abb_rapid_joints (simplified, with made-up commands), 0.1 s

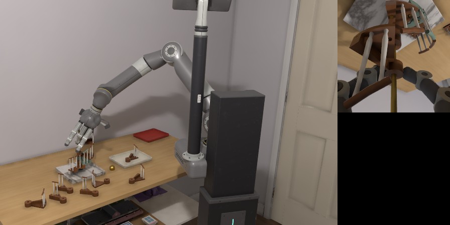R joints -28 42 36 96 -44 29 -83, 436 597 189, 15 44 -89, -93 37 2, 23, tips 0 -24 175, 30 101 174, 0 22 177, -30 101 174. Torso joints 792. Base. Camera -1366 643 873, 92 -26 -29, -26 -96 4
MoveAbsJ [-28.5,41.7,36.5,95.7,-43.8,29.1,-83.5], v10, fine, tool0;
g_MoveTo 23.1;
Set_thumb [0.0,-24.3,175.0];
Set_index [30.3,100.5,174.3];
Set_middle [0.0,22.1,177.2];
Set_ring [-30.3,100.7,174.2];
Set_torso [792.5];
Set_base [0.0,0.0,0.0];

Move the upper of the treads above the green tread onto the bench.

MoveAbsJ [-25.3,38.1,41.1,93.9,-41.7,36.3,-88.8], v400, fine, tool0;
g_MoveTo 8.5;
Set_thumb [0.0,-1.6,166.2];
Set_index [30.3,99.1,175.1];
Set_middle [0.0,-11.5,161.1];
Set_ring [-30.3,99.3,175.0];
